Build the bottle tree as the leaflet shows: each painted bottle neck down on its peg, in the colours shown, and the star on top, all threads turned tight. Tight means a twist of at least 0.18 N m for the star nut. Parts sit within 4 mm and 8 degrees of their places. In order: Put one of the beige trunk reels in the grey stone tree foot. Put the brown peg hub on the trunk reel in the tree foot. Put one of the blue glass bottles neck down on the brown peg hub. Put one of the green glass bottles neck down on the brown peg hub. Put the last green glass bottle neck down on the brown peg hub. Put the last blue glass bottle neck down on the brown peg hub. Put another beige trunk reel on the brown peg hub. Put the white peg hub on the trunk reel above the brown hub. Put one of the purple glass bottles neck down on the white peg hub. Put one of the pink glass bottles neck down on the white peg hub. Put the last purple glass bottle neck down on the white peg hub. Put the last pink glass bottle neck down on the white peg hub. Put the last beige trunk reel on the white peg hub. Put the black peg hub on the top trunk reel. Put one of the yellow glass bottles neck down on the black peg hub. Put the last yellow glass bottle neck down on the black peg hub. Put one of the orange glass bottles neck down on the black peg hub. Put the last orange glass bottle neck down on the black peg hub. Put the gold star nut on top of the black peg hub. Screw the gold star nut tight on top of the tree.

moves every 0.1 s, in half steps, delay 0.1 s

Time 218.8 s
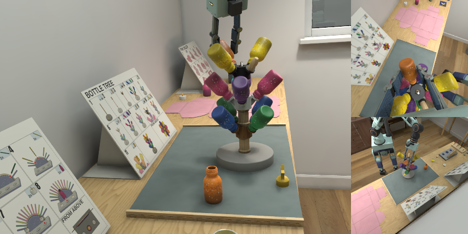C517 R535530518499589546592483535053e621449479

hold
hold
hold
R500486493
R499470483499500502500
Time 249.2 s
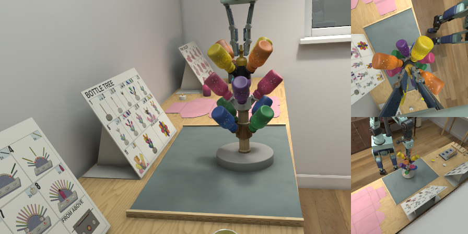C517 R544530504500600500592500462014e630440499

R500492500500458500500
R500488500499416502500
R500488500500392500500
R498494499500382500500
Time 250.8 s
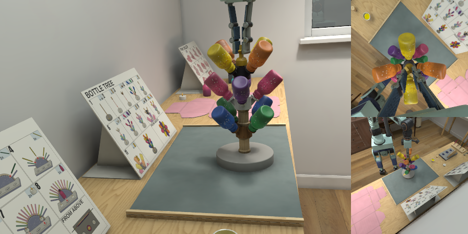C517 R545529505500600501426499567014e630440511

R499502502500542500500
R500498500500584500500
R501500498500606500500
R501500498500616500500
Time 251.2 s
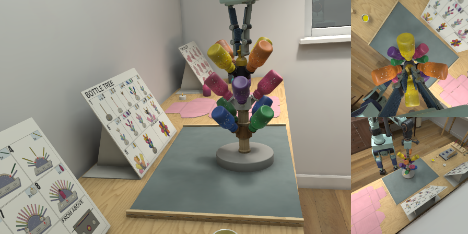C517 R544530504500600500442500581014e630440510

R500500500500618500500
R500500500500618500500
R502500501500618500500
R502500501500616500500
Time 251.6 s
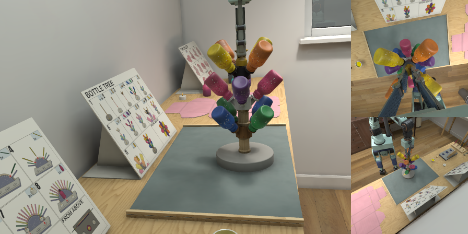C517 R544530504500600501526499597014e630440506

R500500500500616500500
R500500500500616500500
R500500500500620500500
R502500501500616500500
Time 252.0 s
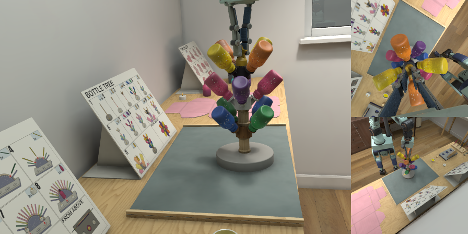C517 R544530504500600501591499541014e630440502

R502500501500614500500
R502500501500596500500
R502500501500570500500
R502500501500540500500
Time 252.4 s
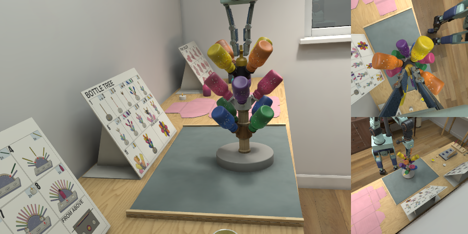C517 R544530504500600501593500462014e630440499

hold
hold
R501496498500472500532
R501492498500442500500
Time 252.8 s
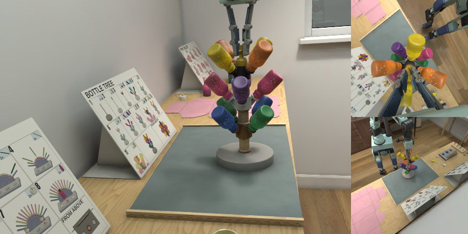C517 R544530504500600501584500446014e630440498

R500488500500412500500
R499490502500392500500
R500494500500384500500
R500496500500382500500
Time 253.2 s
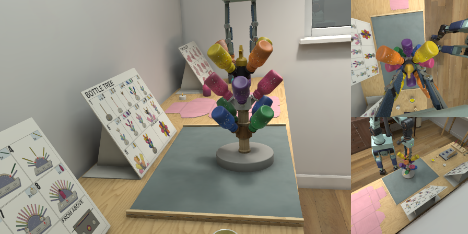C517 R545528504500600501600500504046e630440501

R500498500500384500500
R498500499500382500500
R498500499500386500500
R500500500500382500500
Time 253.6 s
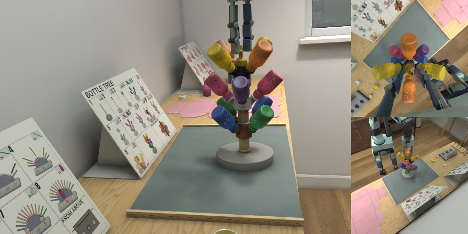C517 R545528504500600501560499580046e630440505

R499500502500384500500
R500502500500382500468
R500506500500384500500
R500508500500384500500
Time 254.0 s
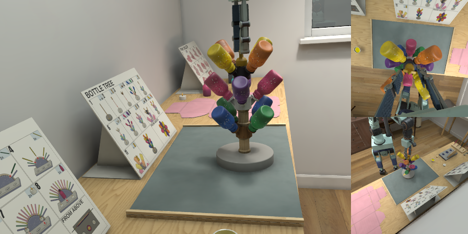C517 R544528504500600501477499597045e630440508

R500510500500404500500
R501510498500434500500
R501506498500488500500
R500502500500542500500
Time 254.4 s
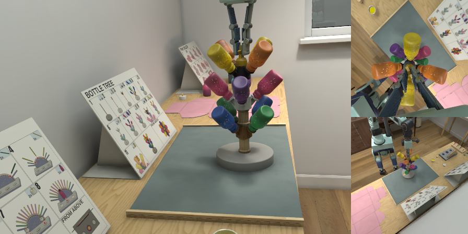C517 R545530504500600501419500559014e630441511

R500500500500584500500
R503500499501608498500
R503500499501616498500
R501500498500616500500
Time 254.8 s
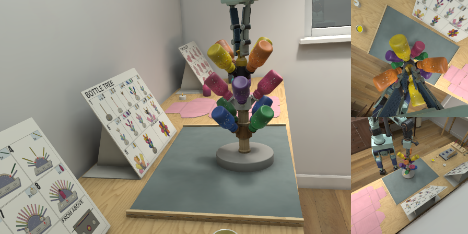C517 R544530504500600501461499592014e630440509

R500500500500616500500
R500500500500616500500
R500500500500616500500
R500500500500618500500
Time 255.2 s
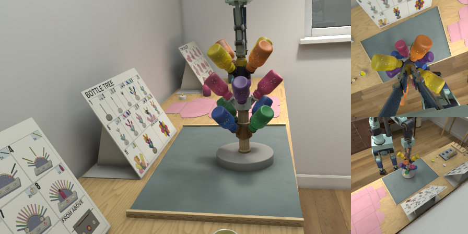C517 R545530504501600501545499589014e629440505

R500500500500616500500
R500500500500616500500
R500500500502618501500
R502500501502614501500
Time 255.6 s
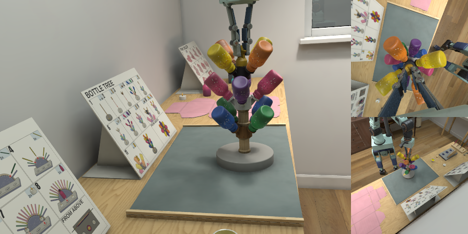C517 R544530504501600500598499521014e629440502

R502500501500594500500
R502500501500566500531
R502496501500512500500
R500492500500458500500
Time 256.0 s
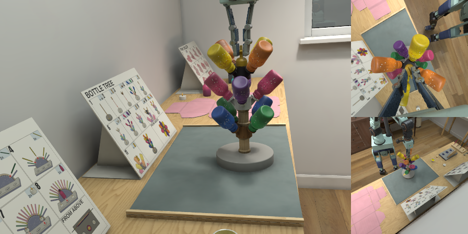C517 R544530504500600500588500453016e630440499

R500488500500416500500
R500490500500394500500
R500494500500386500500
R498498499500390500500
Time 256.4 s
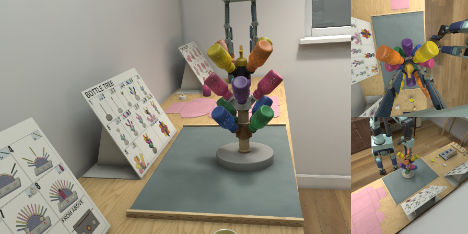C517 R545528504500600501600500505046e630440501

R497500501500414500500
R500500500500442500500
R502500501500458500500
R500500500500462500500
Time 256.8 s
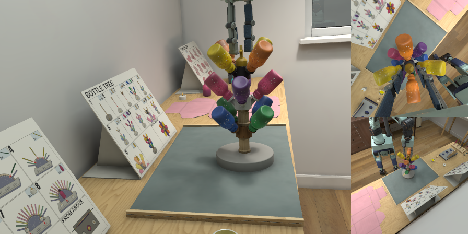C517 R545528504500600501577499564046e630440504

R500500500500462500500
R500500500500456500500
R500500500500430500500
R500500500500400500500
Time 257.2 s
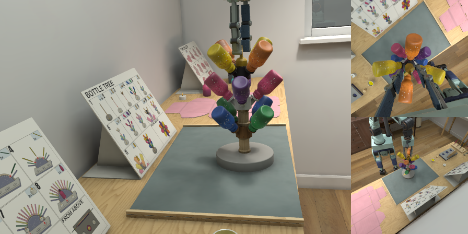C517 R545528504500600501554499584046e630440505

R499500502500386500500
R500500500500382500468
R500504500500384500500
R500508500500388500500
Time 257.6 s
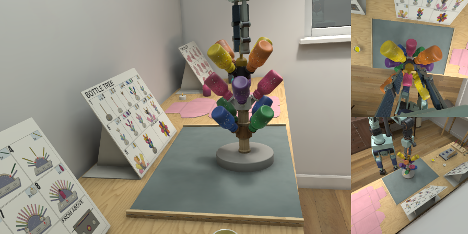C517 R545528504500600501475499597045e630440508

R500510500500404500500
R500512496500434500500
R499508497500488500500
R500502500500542500500
